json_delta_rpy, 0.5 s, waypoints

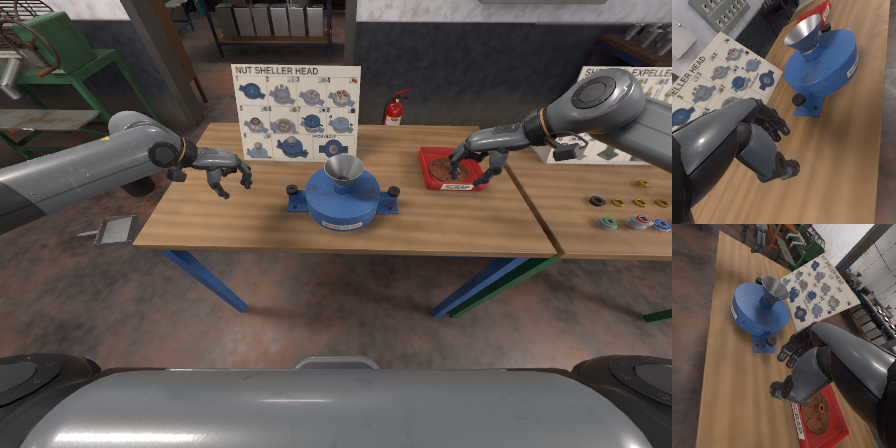R 520 -306 191, -1 0 -100, 61 79 0, 33, tips 17 22 123, 26 71 125, 6 71 125, -13 40 66. L 549 269 122, 0 1 -100, -72 70 1, 42, tips 17 -18 124, 26 -76 125, 6 -76 124, -13 -40 66. Base. Head 0 54. Camera 123 0 552, 58 0 -81, 0 -100 0

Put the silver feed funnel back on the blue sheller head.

{"done": true}
